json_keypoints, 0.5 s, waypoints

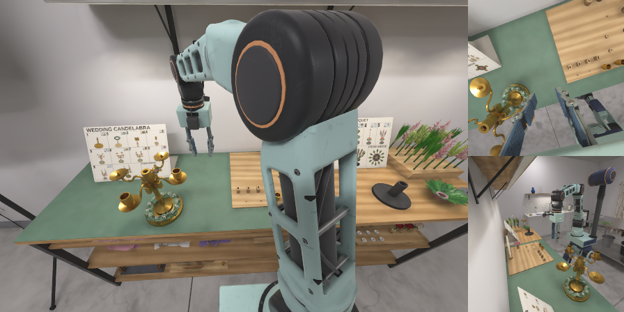R 477 231 311, 7 0 -100, -5 -100 0, 48. Base. Camera 5 131 677, 76 -3 -64, -4 -100 0
{"arm": {"points": [469.0, 231.9, 430.7, 478.5, 265.4, 310.9, 475.3, 197.3, 311.0]}, "base": [0.0, 0.0, 0.000]}

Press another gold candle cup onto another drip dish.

{"arm": {"points": [486.9, 78.0, 381.1, 515.7, 100.0, 261.7, 477.9, 43.3, 261.6]}}
